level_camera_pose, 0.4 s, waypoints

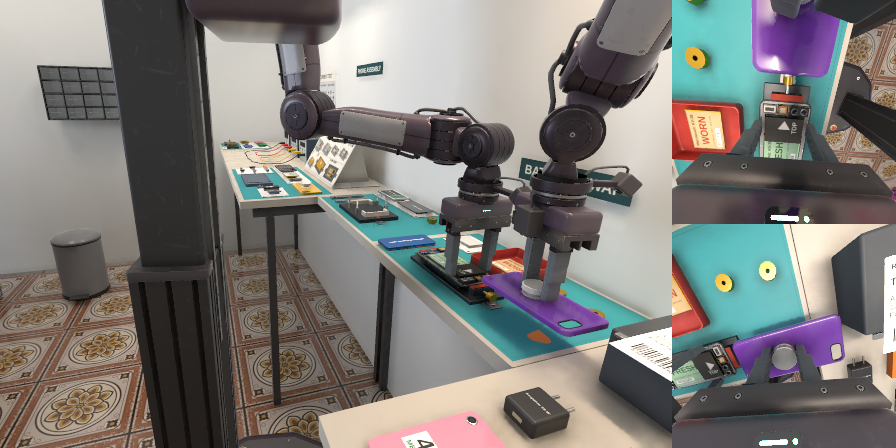R 289 246 486, 0 100 0, 12 0 -99, 34. L 238 278 623, 0 100 0, -95 0 -32, 62. Base. Camera 321, 1 31 95, 100 -2 0
R572561372500600500512500401034 L559570406500600500405500468062 B500500500

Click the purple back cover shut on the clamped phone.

R572561372500600500512500401022 L560568406500600500405500468030
